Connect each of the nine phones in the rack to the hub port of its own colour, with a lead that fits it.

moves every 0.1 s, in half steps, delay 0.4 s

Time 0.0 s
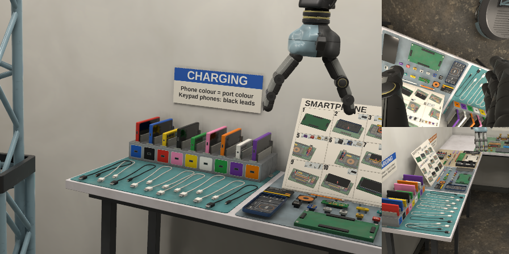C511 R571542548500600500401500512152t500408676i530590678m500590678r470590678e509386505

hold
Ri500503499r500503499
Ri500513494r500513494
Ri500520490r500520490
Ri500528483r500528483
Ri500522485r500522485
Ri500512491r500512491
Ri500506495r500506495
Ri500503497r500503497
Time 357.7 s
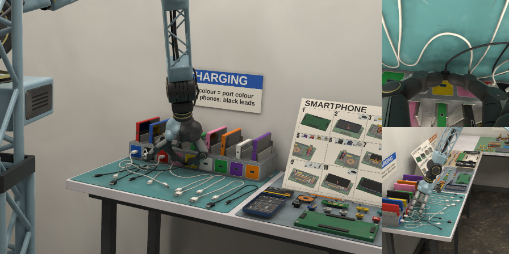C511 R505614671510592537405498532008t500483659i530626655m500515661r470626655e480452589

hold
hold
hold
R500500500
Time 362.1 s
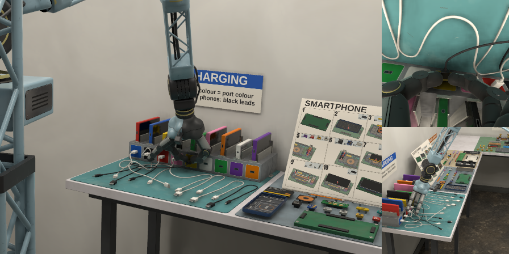C511 R507614676513594531405503532008t500483659i530626655m500515661r470625657e479454591

Rr500498501
R502500502r500496504
R502500502500500502500
R502500502503500504500
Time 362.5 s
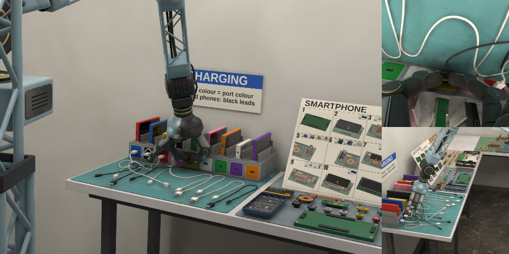C511 R507614676516595528406506532008t500483659i530626655m500515661r470631651e475453594

R504500501
R502500502503502504500
R500500502500502502500
hold
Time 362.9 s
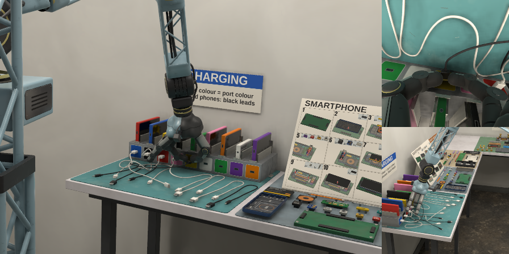C511 R507614676515595529405505532008t500483659i530626655m500515661r470628653e477454593

R501500504500502498500r500497503
R501500504499502496500r500496504
Rr500494505
Rr500496503
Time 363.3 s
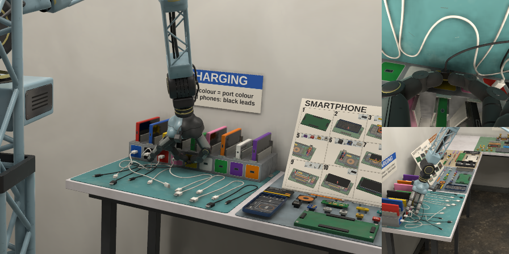C511 R507614676514595529405504532008t500483659i530626655m500514661r470628654e478454592

Rr500499501
Rr500498502
hold
hold
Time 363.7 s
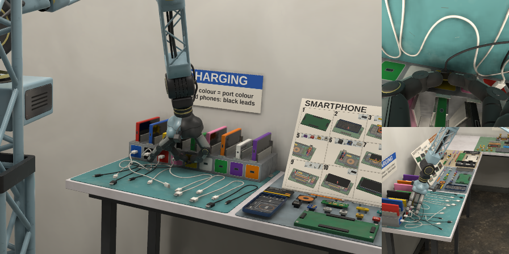C511 R507614676515595529405506532008t500483659i530626655m500514661r470626655e476454594

hold
hold
R503500504
hold
hold
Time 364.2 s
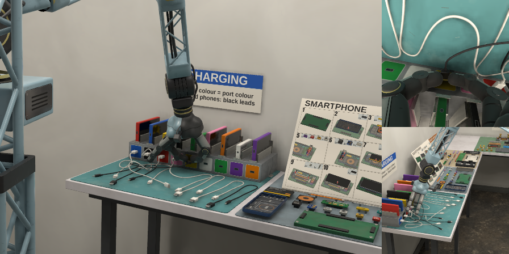C511 R507614676515595529405506532008t500483659i530626655m500515661r470626655e476454594

hold
R505500503
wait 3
R499500496
R496498489
R492492479
R488484472500502502500r500501499
R489480466498510502500
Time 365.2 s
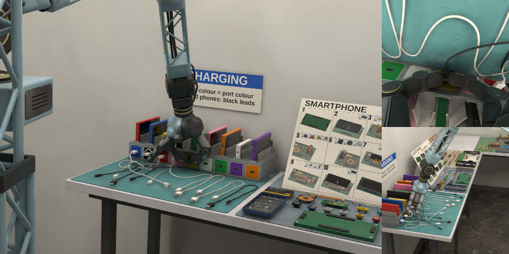C511 R507614676515595529405506532008t500483659i530626655m500515661r470626655e476453594

R492478461498518502500
R489482466499528504500
R489486468499534504500
R493492469499538504500
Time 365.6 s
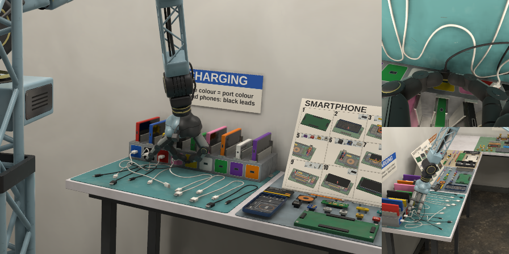C511 R505611671515595529406505534008t500483659i530626655m500514661r470625657e473448593

R494492473499538504500
R494494473498540502500
R494496473500540502500
R493498475500540502500
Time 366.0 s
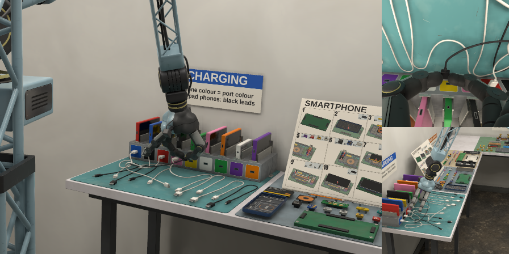C511 R503608664518595525414503550008t500483659i530626655m500514661r470626656e466443594

R497500474500540502500
R497502476502540500500
R495504477502540500500
R495504475502540500500
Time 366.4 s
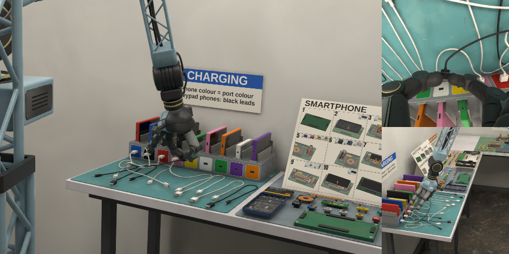C511 R502607657523595519435500576008t500483659i530626655m500514661r470626656e455439600

R497506474502540498500
R497508476504540497500
R495512478504540497500
R497516478504540497500
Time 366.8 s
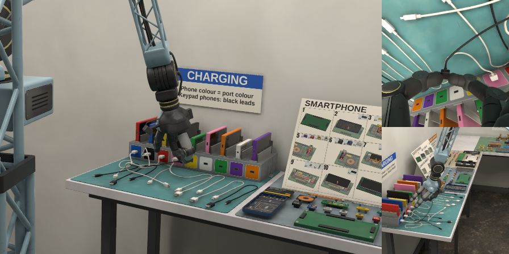C511 R501607652527595514461498592008t500483659i530626655m500514661r470626656e445439606

R497522478505538497500
R496528482504528497500
R497532486502518498500
R498534492502510498500
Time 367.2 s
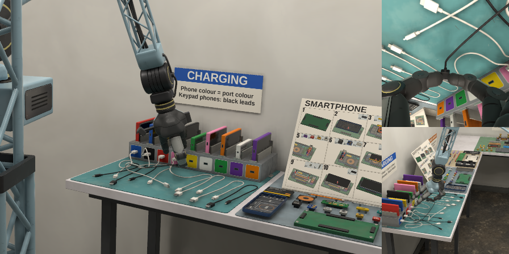C511 R501609647531595508491495599008t500483659i530626655m500514661r470626656e436442612

R499530496
R500522498
R500516500
hold
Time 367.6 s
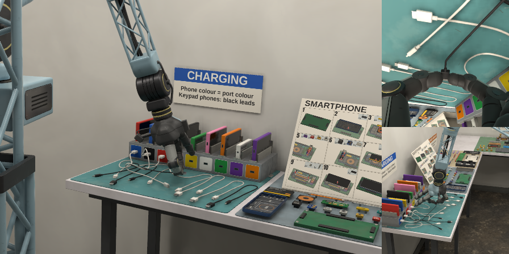C511 R500615643534594504510492599008t500483659i530626655m500514661r470626656e431448617

hold
hold
hold
R500502500
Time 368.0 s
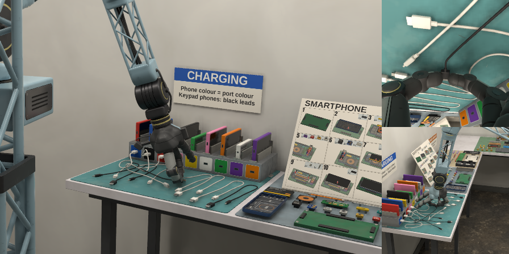C511 R500619643534594504511492599008t500483659i530627654m500514661r470626656e431451619

hold
hold
hold
hold
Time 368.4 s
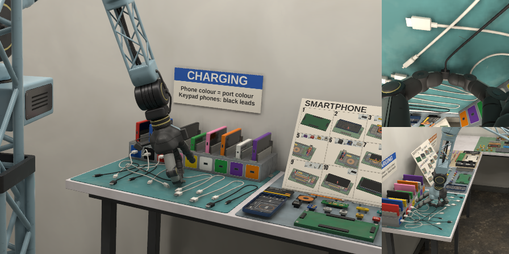C511 R500620643534594504511492599008t500483659i530627654m500514661r470626656e431451619

hold
hold
hold
hold
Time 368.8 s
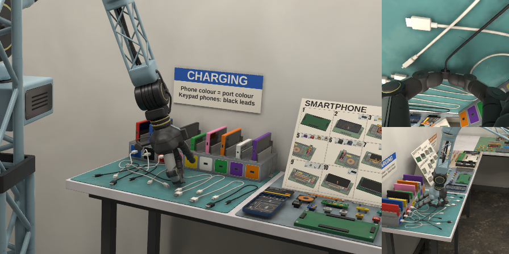C511 R500620643534594504511492599008t500483659i530627654m500515661r470626656e431451619

hold
hold
hold
hold
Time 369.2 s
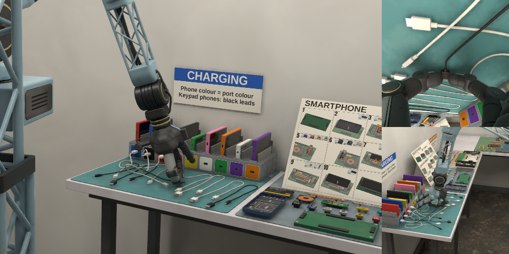C511 R500620643534594504511492599008t500483659i530627654m500515661r470626656e431451619

Rt500499499i500497503m500501499r500499501
R500500500t500494499m500506499
Rt500493499i500497504m500507499
Ri500497503m500506500
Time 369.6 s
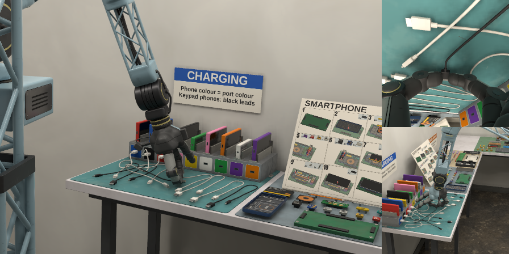C511 R500620643534594504511492599008t500483659i530627654m500515661r470626656e431451619

Rt500498500m500502501
Ri500498502m500499500
Rm500499500
hold
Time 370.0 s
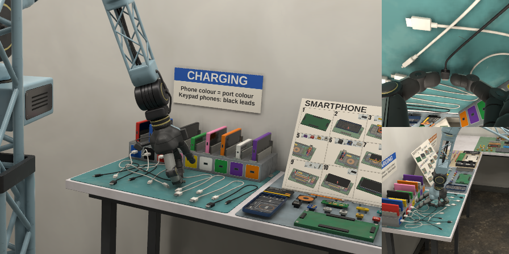C511 R500620643534594504511492599019t500478658i530625657m500520660r470625657e431451619

hold
hold
Ri500501500
R498502500501500496500
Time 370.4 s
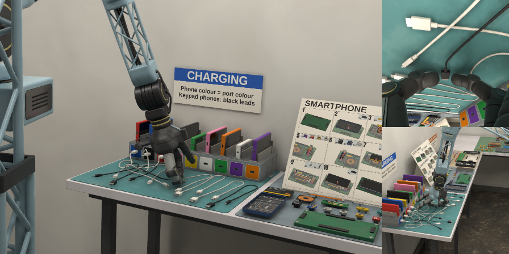C511 R500620643534594504511492599019t500477658i530624658m500520660r470625657e431451619

R496504501502500491500
R494504501502500489500i500501499
R496502503504500489500
R496502501504500489500
R496504501502500489500i500502498
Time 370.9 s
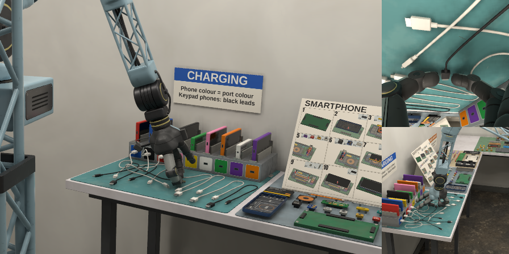C511 R500620643537593505511491599019t500477658i530624658m500520660r470625657e427453621

hold
R498504502501500496500i500503497
Rt500500501
Ri500503496
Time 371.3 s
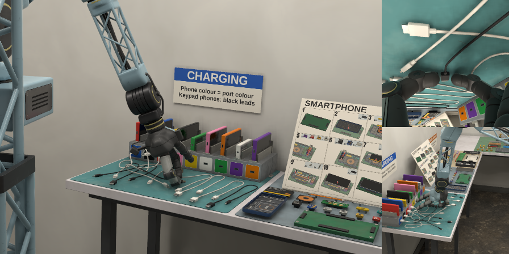C511 R499620643544590507510488599019t500478657i530623658m500520660r470625657e416457626

Ri500504495
Ri500505494
Rt500502501i500503497m500497500
R500502500t500504501i500502498m500495500
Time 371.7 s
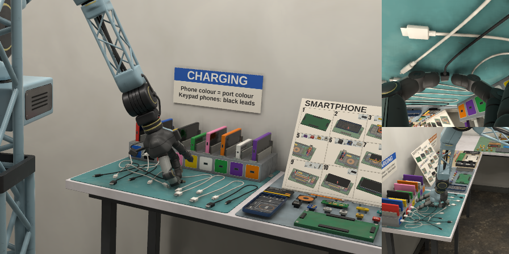C511 R499620643545589507510487599019t500478657i530623658m500520660r470625657e413458627

Rm500495500
R500502502t500504500i500502498m500495500
Rt500503500m500495500
Rt500500501m500498500
Rt500501499i500502498m500496498r500498502
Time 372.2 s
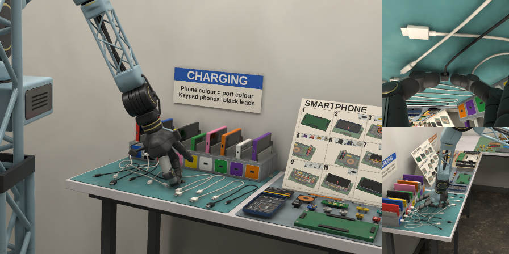C511 R499620643545589507510487599013t500481658i530622659m500517660r470625657e413458627

Rt500504498i500499501m500493496r500493506
R500502500i500497503m500492496r500493506
Rt500505498i500495504m500491496r500492506
Rt500505497i500494504m500490495r500492506
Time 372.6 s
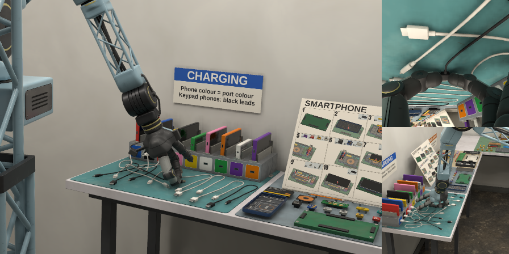C511 R499620644546589507510487599009t500482658i530621660m500514661r470625657e413458627

Rt500506497i500495504r500492506
R500500500i500493505m500489494r500492505
R500496500499500496500t500507496i500492505m500488493r500492505
R500492500499500494500i500495504m500488494r500492505
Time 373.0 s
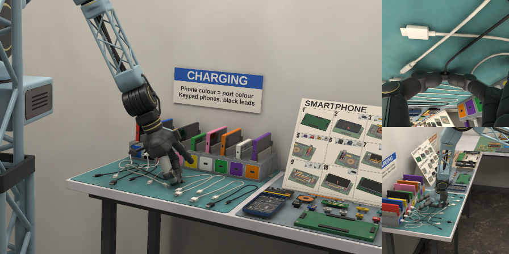C511 R499620644546589507510487599009t500482658i530616664m500514661r470615664e413458627

R498488498498500490500i500494504r500492505
R500484498499500488500t500508496i500493504m500487493r500492504
R498482500499500486500i500496502
R498482500497500486500t500507496i500497502m500488494r500496502
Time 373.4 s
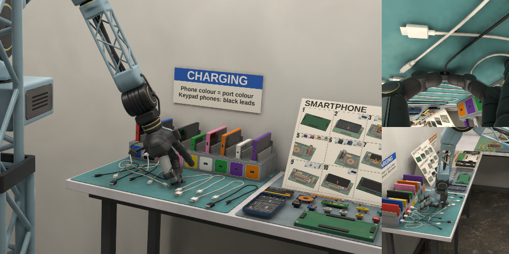C511 R499620644547588507510487599008t500482658i530610668m500514660r470607670e412458627

R498484500498500488500t500508496i500496502m500487493r500496502
R500486500500500490500t500507496m500488494
R500492500t500506497i500498501m500491495r500497501
Rt500504498i500498501m500494497r500499500
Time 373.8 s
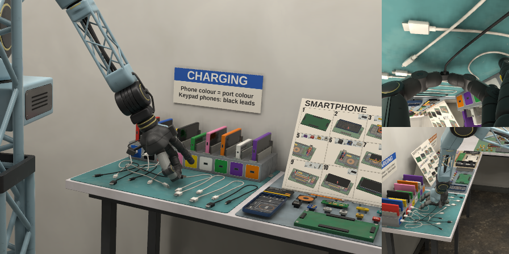C511 R499616643555583506509487599008t500482658i530604672m500514661r470598675e397463630

R500498500500500498500r500501499
Ri500499500r500503499
hold
hold
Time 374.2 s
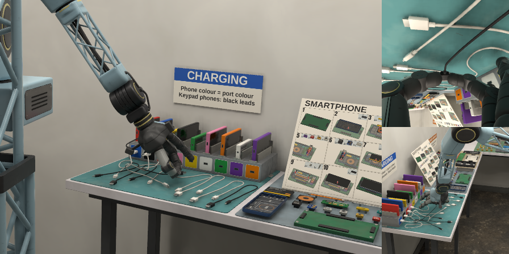C511 R499614644559581506508487599008t500482659i530600674m500514661r470594677e390465630

R502494498t500505497m500492496r500502499
R500486498498498500500t500508495i500501499m500488493r500503498
R495480497496494503500t500511494i500499500m500484491r500501499
R492480493497488505500i500498501m500484490r500499500
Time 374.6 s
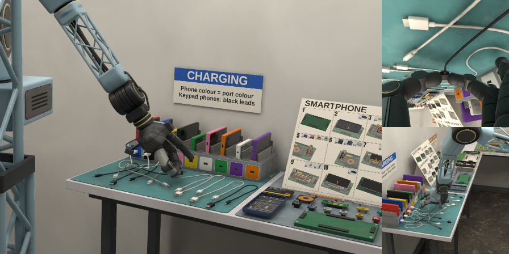C511 R499613644559580506508487599008t500482659i530599674m500513661r470597675e389466631

R494482493493480508500t500512493i500497502m500482489r500497501
R495484497492472510500t500514492i500497502m500479487r500497501
R495488497492468512500t500516490m500476484r500498501
R496490499492466512500t500517489m500474482
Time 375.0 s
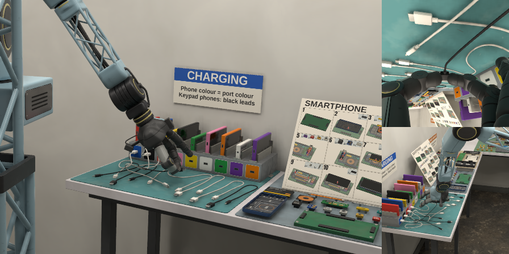C511 R498610643557582507503489599008t500482659i530599674m500514661r470598674e391460629

R496492501492464510500t500518488m500472481
R499494504494464509500i500501499r500501500
R499494506494466509500t500519487i500502499m500471480r500502499
R501494506496466509500
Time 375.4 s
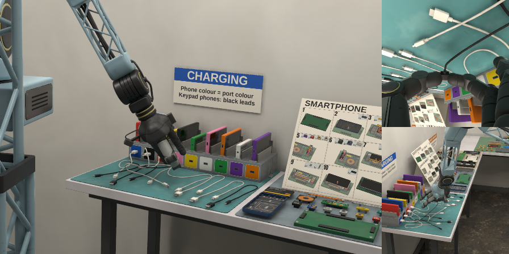C511 R497607642549586514481495598008t500482659i530596676m500514661r470596676e403449623

R502494510498464509500t500520486m500470479
R502496512498464509500
R503496514499464506500t500521486i500499500m500469478e569480467
R505498515501464506500e565486470
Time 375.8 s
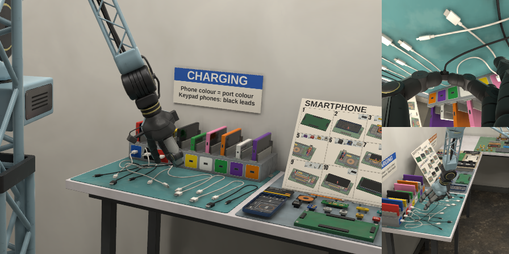C511 R496606643539590522456497590008t500482659i530597675m500513661r470597675e417442617

R504498518501464506500t500522485i500499500m500468476r500499501
R508498517501466504500
R508500521503466504500t500522484i500499501r500498501
R507500525505466503500
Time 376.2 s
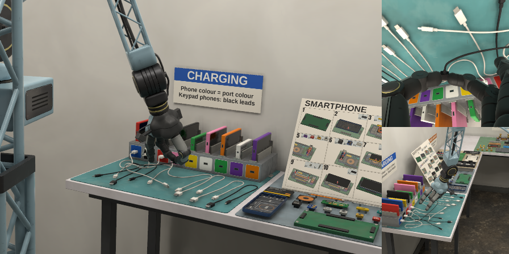C511 R496606647528591530433496575008t500482659i530597675m500513661r470597675e431438611

R512502526505468503500
R514502528504470501500
R513504532504472501500
R512506536504474501500
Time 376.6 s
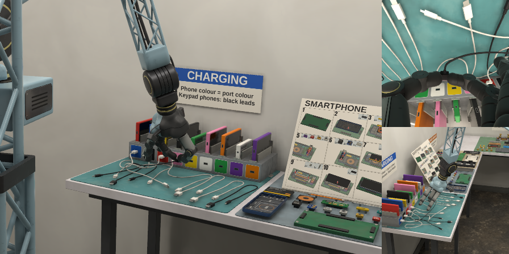C511 R497605651517591537417494555008t500482659i530596676m500513661r470596676e444437605

R516508536504484501500
R515506532
R509506525t500521485i500498500m500469478r500498501
R508506517t500518488i500496501m500474482r500495502
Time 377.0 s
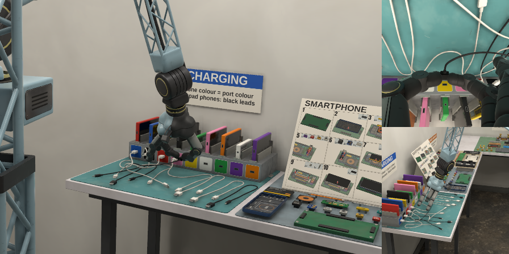C511 R500606658508590542407492536008t500482659i530596676m500513661r470595676e454440601

Rt500515490i500494502m500479486r500492503
R503500504t500511492m500483490r500495502
Ri500499500r500500501
Ri500502499r500503499
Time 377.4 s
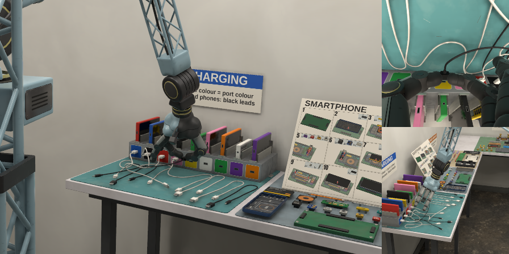C511 R503608664507590543406491533008t500482659i530593677m500513661r470594677e457443602

Ri500509497r500509496
Ri500518491r500519490
Ri500519489r500519489
Ri500519488r500519488
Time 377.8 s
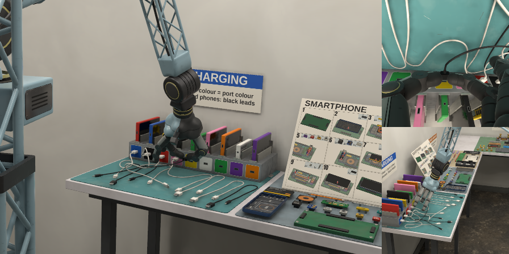C511 R503608664507590543406491533008t500482659i530590678m500513661r470591678e457443602

Ri500517488r500518487
Ri500512491
Ri500510492r500510492
hold
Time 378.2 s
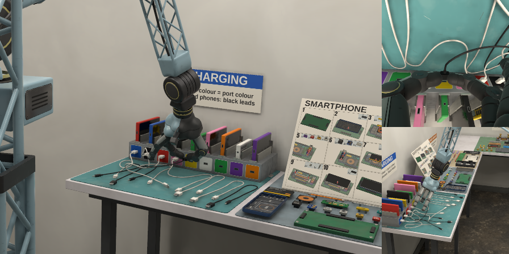C511 R503608664507590543406491533008t500482659i530611667m500513661r470611667e457443602

hold
hold
R499504504
R498510509
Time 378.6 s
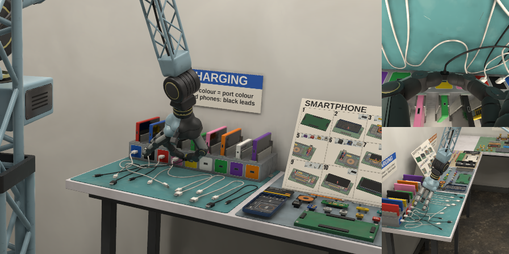C511 R503608664507590543406491533008t500482659i530626655m500513661r470626655e457443602

R499516516498500498500
R502518520496500499500
R503518524496502499500
R505516523495502497500
R506512519
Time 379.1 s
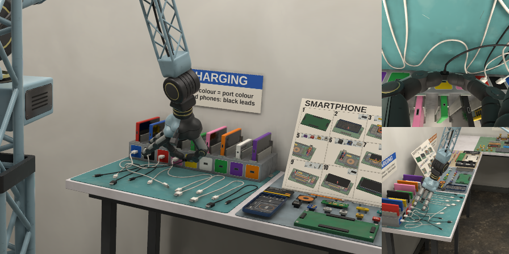C511 R503609665507590543406491533008t500482659i530627655m500513661r470627655e457444603

R503506514498500498500
R504500507
hold
R500500500
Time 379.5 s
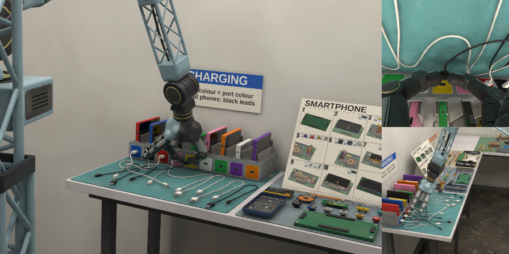C511 R504613670509591540406494534008t500482659i530627655m500513661r470627655e456450607

hold
hold
R501500504500502498500
R504498507501502494500
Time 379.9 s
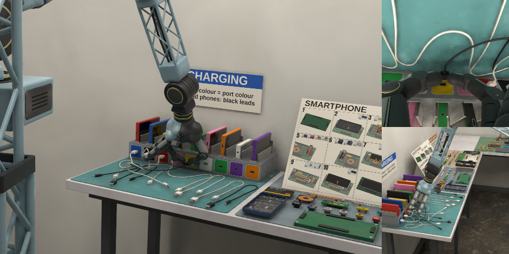C511 R504614672509592539406495534008t500482659i530627655m500513661r470627655e455450608

R504496509501502494500
R504496507499502494500
R504498507499500496500
R502500508
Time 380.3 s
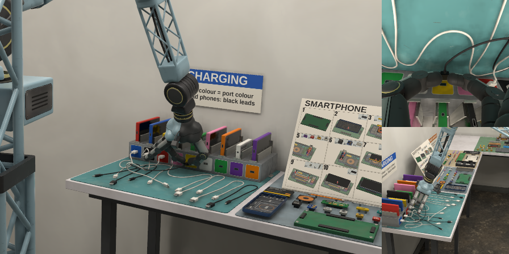C511 R505614672510592539406496535008t500482659i530627655m500513661r470627655e454450608

R503500505502500498500
R503502505
R501502504500500500500
R501500504
